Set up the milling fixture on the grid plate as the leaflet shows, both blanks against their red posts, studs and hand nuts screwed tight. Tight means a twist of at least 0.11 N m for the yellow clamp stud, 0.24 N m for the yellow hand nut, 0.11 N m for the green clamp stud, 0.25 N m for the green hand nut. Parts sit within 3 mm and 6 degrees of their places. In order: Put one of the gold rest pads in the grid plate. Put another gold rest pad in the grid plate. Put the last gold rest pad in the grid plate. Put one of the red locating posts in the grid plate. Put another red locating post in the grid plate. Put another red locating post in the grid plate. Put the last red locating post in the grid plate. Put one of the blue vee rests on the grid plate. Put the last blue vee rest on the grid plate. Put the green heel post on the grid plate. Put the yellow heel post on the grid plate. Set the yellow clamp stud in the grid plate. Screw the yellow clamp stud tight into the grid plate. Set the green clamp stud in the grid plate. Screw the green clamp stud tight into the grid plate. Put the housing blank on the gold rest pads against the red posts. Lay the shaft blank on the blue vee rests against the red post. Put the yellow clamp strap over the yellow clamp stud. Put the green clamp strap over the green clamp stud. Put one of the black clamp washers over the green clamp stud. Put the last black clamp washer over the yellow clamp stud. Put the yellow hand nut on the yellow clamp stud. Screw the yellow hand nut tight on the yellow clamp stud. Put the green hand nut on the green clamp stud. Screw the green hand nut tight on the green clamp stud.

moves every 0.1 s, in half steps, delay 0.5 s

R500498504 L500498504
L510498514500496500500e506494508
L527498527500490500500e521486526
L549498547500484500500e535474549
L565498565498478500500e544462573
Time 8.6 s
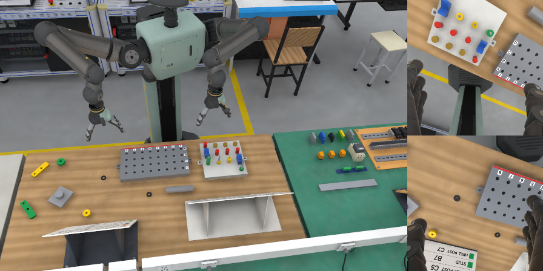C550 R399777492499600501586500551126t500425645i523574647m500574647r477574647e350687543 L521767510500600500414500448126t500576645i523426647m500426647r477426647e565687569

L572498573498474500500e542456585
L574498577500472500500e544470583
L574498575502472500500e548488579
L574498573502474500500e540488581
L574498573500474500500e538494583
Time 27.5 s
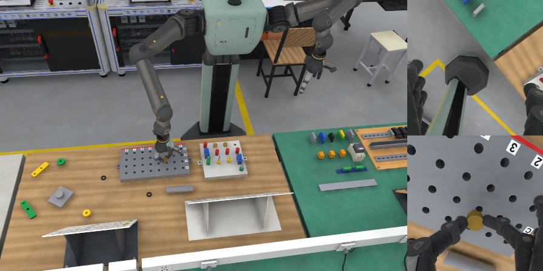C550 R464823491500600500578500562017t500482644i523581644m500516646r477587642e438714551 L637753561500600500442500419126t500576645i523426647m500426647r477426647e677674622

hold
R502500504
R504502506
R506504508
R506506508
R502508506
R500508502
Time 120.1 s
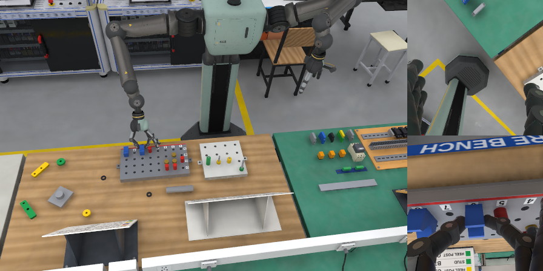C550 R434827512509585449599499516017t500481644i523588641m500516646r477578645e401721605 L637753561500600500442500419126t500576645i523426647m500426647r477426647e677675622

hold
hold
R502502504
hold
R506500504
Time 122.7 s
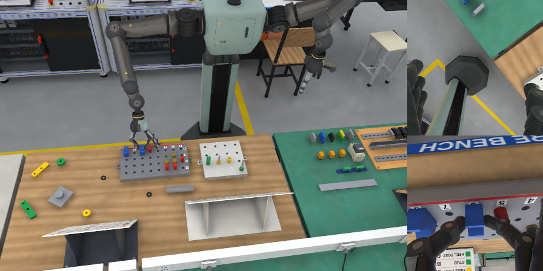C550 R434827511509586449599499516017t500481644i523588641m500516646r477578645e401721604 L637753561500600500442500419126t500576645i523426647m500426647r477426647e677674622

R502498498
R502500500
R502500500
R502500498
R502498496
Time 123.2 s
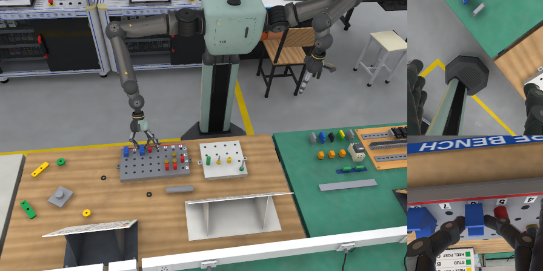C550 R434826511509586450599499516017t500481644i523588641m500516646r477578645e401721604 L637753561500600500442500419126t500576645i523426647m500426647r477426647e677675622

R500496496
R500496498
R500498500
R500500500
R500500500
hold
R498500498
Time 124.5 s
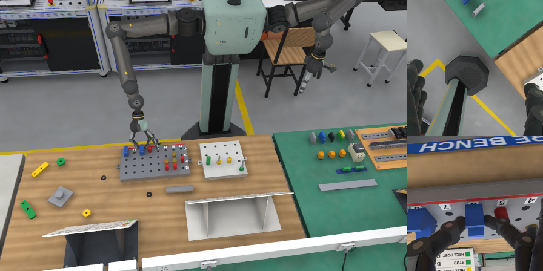C550 R434827511510586449599498516017t500481644i523588641m500516646r477578645e401721604 L637753561500600500442500419126t500576645i523426647m500426647r477426647e677674622

R500502500
R498498500
R496498500
R496498498
R494494500
R496494502
hold
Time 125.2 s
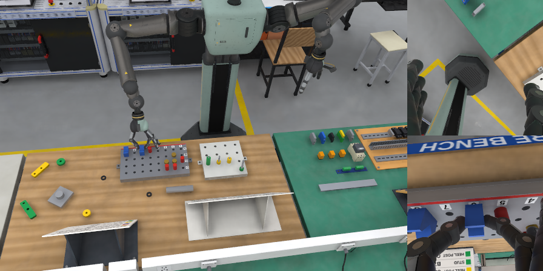C550 R434827511510586449599498516017t500481644i523588641m500516646r477578645e401721604 L637753561500600500442500419126t500576645i523426647m500426647r477426647e677674622

hold
R498498502t500518493m500472486
Rt500508497m500488495
Rt500499500m500500501
Rm500501500
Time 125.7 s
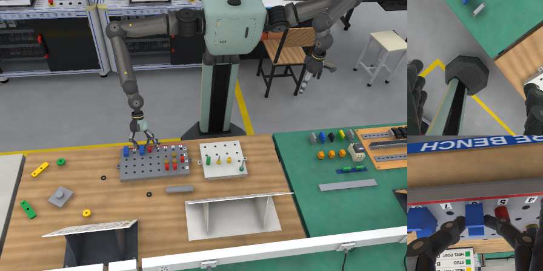C550 R433827511510586450599498517017t500481644i523588641m500516646r477578645e401721605 L637753561500600500442500419126t500576645i523426647m500426647r477426647e677675622

R498496502t500499500
Rt500499500m500499499
Rt500497500m500500499
Rt500497500m500501499
Rt500498500
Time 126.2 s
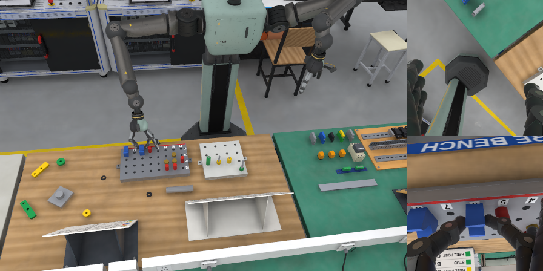C550 R433827511510586449599498516021t500480644i523588641m500519647r477578645e401721605 L637753561500600500442500419126t500576645i523426647m500426647r477426647e677675622

hold
hold
Rm500499500
hold
hold
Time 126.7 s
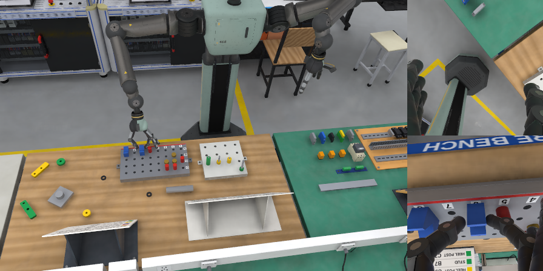C550 R433826511510586449599499516026t500478644i523588641m500522646r477578645e401721605 L637753561500600500442500419126t500576645i523426647m500426647r477426647e677675622

R500496502
R500476502
R504452500
R534446493506496502500
R574456484514490504500t500499500i500507495m500501500r500511494
R600468478518486506500t500498500i500511492m500502500r500517491
R610478476518486506500i500511491r500516490
R610482476518486506500t500498500m500502500r500513491
R608480478520484506500i500504497r500505496e556490387
R608482480520484506500i500502498e566482387
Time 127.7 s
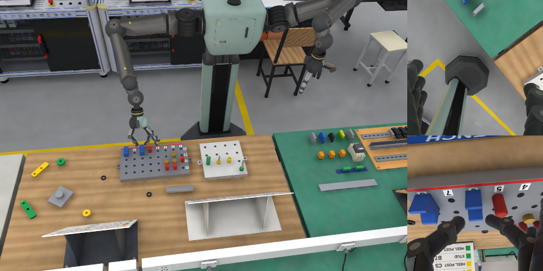C550 R435819511510586451598499517026t500477644i523588641m500521646r477578645e400720607 L637753561500600500442500419126t500576645i523426647m500426647r477426647e677675622

R608486480518486506500t500498500m500501500r500504496
R612492478518484508500i500504497r500504496
R612494478518484508500i500504497m500501500
R608496478518486508500r500502498
R610498478518486510500i500504497m500501500e622492413
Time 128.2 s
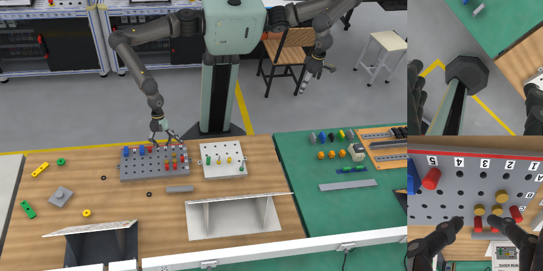C550 R463813505511594468595500531030t500475644i523596635m500523646r477598634e410719580 L637753561500600500442500419126t500576645i523426647m500426647r477426647e677674622

R608500480516484510500i500504496e628492425
R608500480516484510500r500505495e637484435
R586508484512488508500i500504496e621488456
R558518489508492506500i500503498e589506472
R528516497e548510485
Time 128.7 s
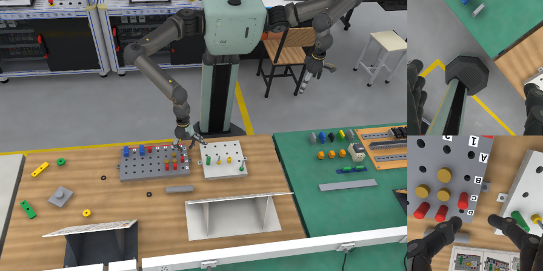C550 R492811498507599486590500544033t500474644i523599633m500525646r477598633e434717553 L637753561500600500442500419126t500576645i523426647m500426647r477426647e677674622

Ri500503497
hold
R496500502i500501499
R500500500
R498516500500498500500
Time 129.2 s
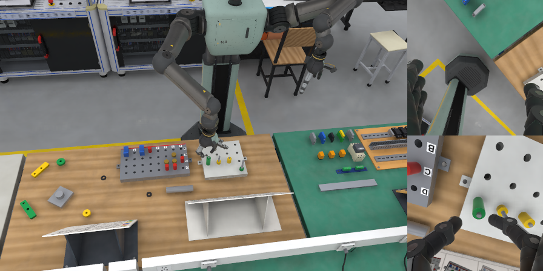C550 R517813493500600500584500554034t500473644i523600632m500525646r477598633e466715539 L638754561500600500442500419126t500576645i523426647m500426647r477426647e677675622

R494538498
R494546500t500503500m500496500
R496540502t500507500m500493500
R498524502t500510500m500490500
Rt500511500m500489500
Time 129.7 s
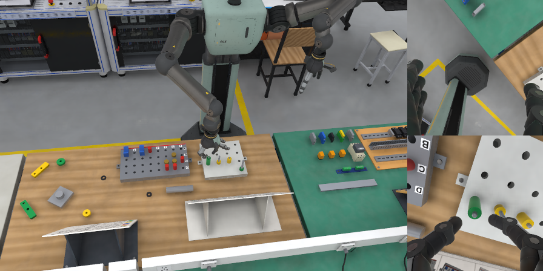C550 R518814493500600500584500555034t500473644i523602629m500525646r477598633e468716538 L637753561500600500442500419126t500576645i523426647m500426647r477426647e677674622

Rt500499500m500498499
Rt500505497i500497503m500488494r500503498
Rt500513493i500494505m500475487r500499500
Rt500520490i500494505m500471484r500496503
R498496502t500519491i500494505m500473486r500494505
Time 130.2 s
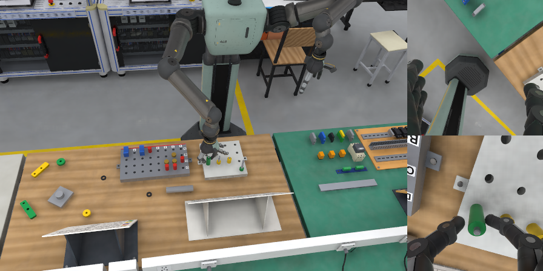C550 R517824492500600501583500555023t500479644i523603629m500520647r477598633e470721538 L637753561500600500442500419126t500576645i523426647m500426647r477426647e677674622

R498482502t500520491i500494505m500471485r500493505
R498466502i500493505r500493505
R496440502i500494504r500494504
R490418502i500496503r500494504e490446504
R460426499i500495503e470438509
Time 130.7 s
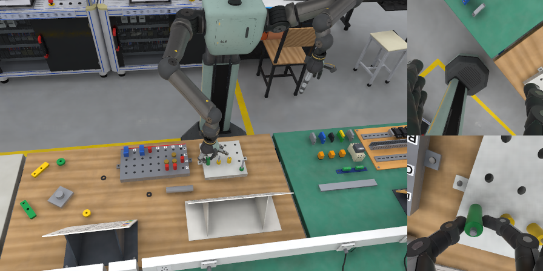C550 R517824492500600500583500555016t500482644i523598633m500515645r477597634e470721538 L637753561500600500442500419126t500576645i523426647m500426647r477426647e677674622

R422456498500504500500e452460515
R396476494502506500500i500498501r500499500
R390486492502506498500i500498501
R388490494500506500500
R388490494500506500500i500497501r500497501
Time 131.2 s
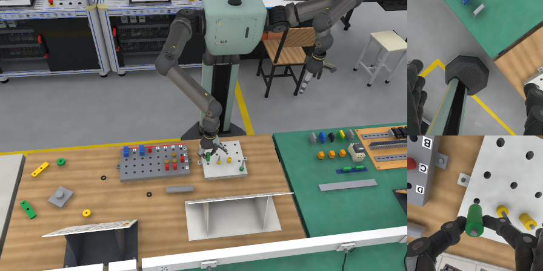C550 R517812492500600500583500555015t500482643i523590639m500515645r477588641e467714539 L637753561500600500442500419126t500576645i523426647m500426647r477426647e677674622

R390490494500506500500r500496502
R390492494500506502500i500497501r500495502e457494525
R392496494500506502500i500496502r500496502e466496521
R392500494500506500500e470502519
R392504494500506500500e470510519
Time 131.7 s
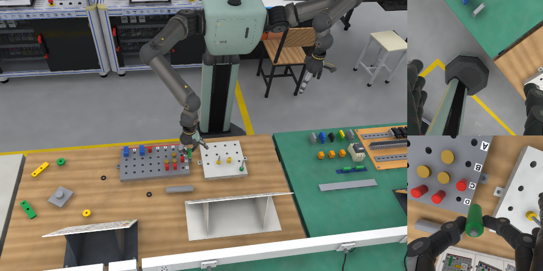C550 R491805490500600501586499551015t500482643i523585642m500515645r477585642e450708545 L637753561500600500442500419126t500576645i523426647m500426647r477426647e677675622

R392504494498506502500
R392506496500506502500
R394508496500506500500
R404516496500506500500
R422528498498504502500
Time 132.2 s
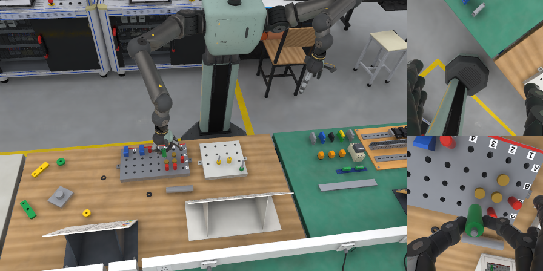C550 R461805489501600501589499546015t500482643i523580644m500515645r477579645e437707552 L637753561500600500442500419126t500576645i523426647m500426647r477426647e677675622

R454540499498502502500
R482546500
R500530502
R502508502
R502498504
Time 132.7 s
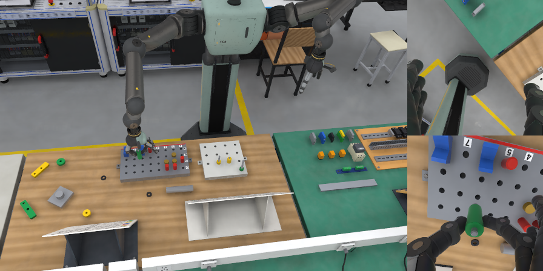C550 R432808487501600501591498541015t500482643i523579645m500515645r477578645e432711556 L637753561500600500442500419126t500576645i523426647m500426647r477426647e677674622

hold
hold
R502500502
R502504502
R502506502
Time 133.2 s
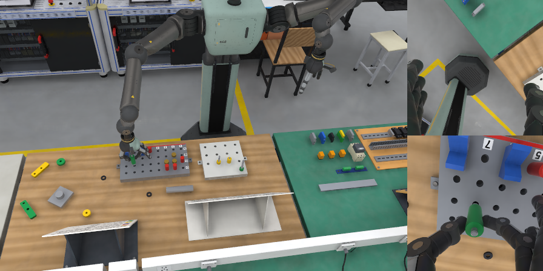C550 R426817486501600501592499540015t500482643i523579645m500515645r477578645e433717554 L637753561500600500442500419126t500576645i523426647m500426647r477426647e677674622

R502506502
R502508502
R500508504
R500508504
R500508504
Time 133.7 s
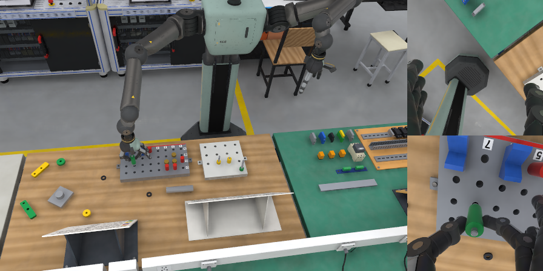C550 R426818486501600501592499540015t500482643i523579645m500515645r477578645e433717554 L637753561500600500442500419126t500576645i523426647m500426647r477426647e677674622

R502508502
R502506502
R502504504
hold
hold
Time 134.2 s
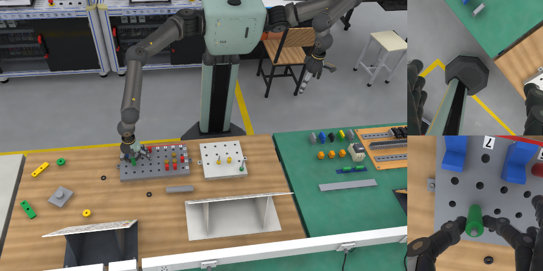C550 R426821486501600500592499540015t500482643i523579645m500515645r477578645e434719554 L637753561500600500442500419126t500576645i523426647m500426647r477426647e677674622

hold
hold
hold
R502498504
hold
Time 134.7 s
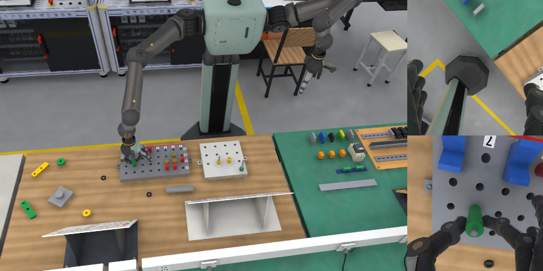C550 R426823486501600500592499540015t500482643i523579645m500515645r477578645e434720554 L637753561500600500442500419126t500576645i523426647m500426647r477426647e677674622

hold
R502498504i500499500m500473487r500499500
Rt500510497m500486495
Rt500499500i500501500m500499500r500501500
Ri500501500m500500499r500501500
Rt500499500
Rm500500499
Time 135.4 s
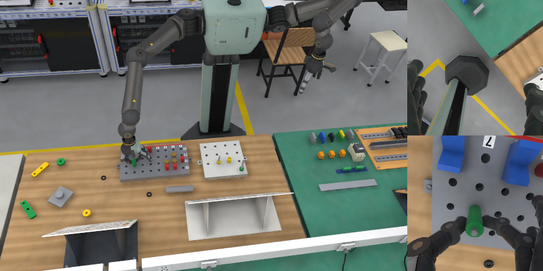C550 R426823486500600500592499540015t500482643i523579645m500515645r477578645e434720554 L637753561500600500442500419126t500576645i523426647m500426647r477426647e677674622

Rt500499500m500501500
Rt500498500m500502500
Rt500497500m500502500
Rm500501500
hold
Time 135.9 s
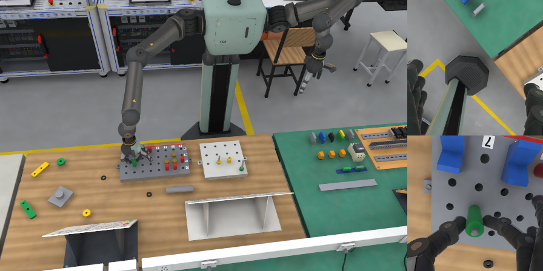C550 R427823486501600500592499540019t500480644i523579645m500517645r477579645e434720554 L637753561500600500442500419126t500576645i523426647m500426647r477426647e677674622

Ri500511494m500502501r500512494
Rt500499501i500514492m500503501r500514492
Rt500498501i500514492m500503501r500513492
R500496502i500511492m500503501
R502480502i500509493r500513490
R502456502i500508493
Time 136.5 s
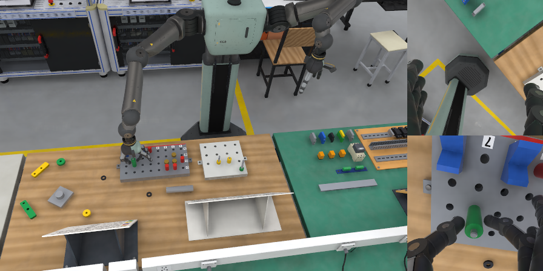C550 R427823486501600501592499540024t500477644i523579645m500519645r477579645e434720554 L637753561500600500442500419126t500576645i523426647m500426647r477426647e677674622

R508434504
R520418506r500504496
R548432507500496500500r500503497
R580468510502492500500r500503497e508472496
R600492510502488500500t500499500r500503498
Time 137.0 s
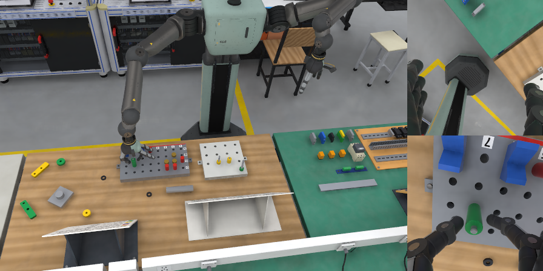C550 R427821486501600500591499540030t500476645i523598633m500523647r477596635e434719554 L637753561500600500442500419126t500576645i523426647m500426647r477426647e677674622

R608498510500488500500
R606498510500490500500r500503497
R604498512500490500500
R604500514500488498500t500499500m500501500r500501499
R604500514500488498500
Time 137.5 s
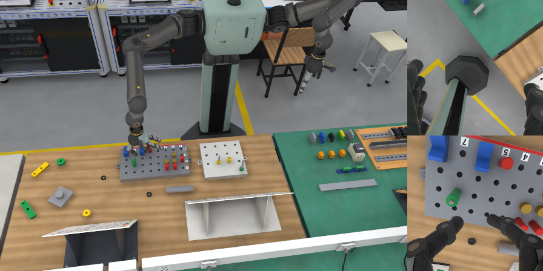C550 R440807488500600501590499544030t500475645i523602629m500523647r477600632e431710556 L637753561500600500442500419126t500576645i523426647m500426647r477426647e677675622

R604500512500490500500e551496469
R604500510500490500500
R602502510500490498500m500501500
R602506512500490498500
R602510512500488500500
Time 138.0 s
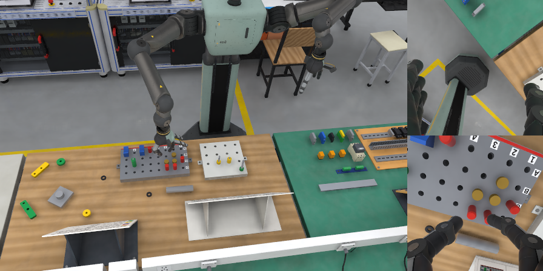C550 R468807490500600500584500554031t500474645i523602629m500524647r477602629e437709552 L637753561500600500442500419126t500576645i523426647m500426647r477426647e677675622

R602510512500488500500
R604510510500490498500t500499500
R602512510500490498500e580508478
R600512512500488500500
R600510512498488500500
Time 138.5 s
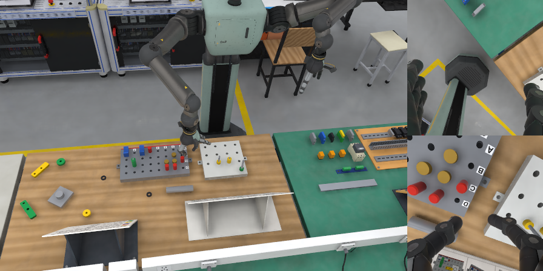C550 R497808492500600500579500562033t500474645i523602629m500525647r477603629e451709544 L637753561500600500442500419126t500576645i523426647m500426647r477426647e677675622

R602512512500490500500m500501500
R596514510500490500500
R576522508498492498500
R542536507498496498500
R516532504
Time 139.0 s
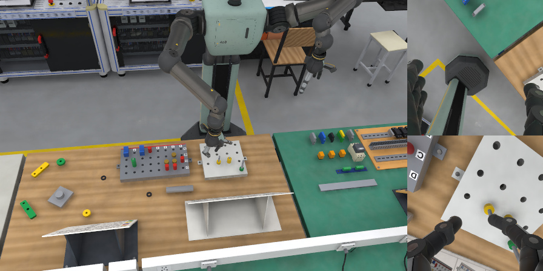C550 R525811494499600501572500570034t500473645i523602629m500525647r477603629e471712538 L637753561500600500442500419126t500576645i523426647m500426647r477426647e677675622

hold
hold
hold
R498498502
hold
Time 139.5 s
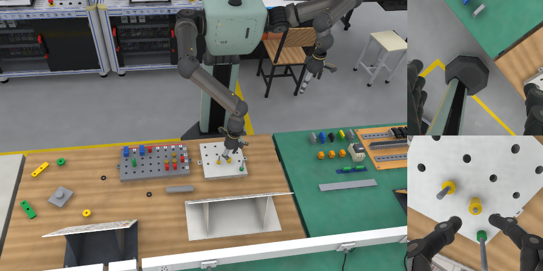C550 R545818496499600500567500574035t500473645i523602629m500526647r477603629e491717537 L638754561500600500442500419126t500576645i523426647m500426647r477426647e677675622

hold
R494500500
hold
hold
hold
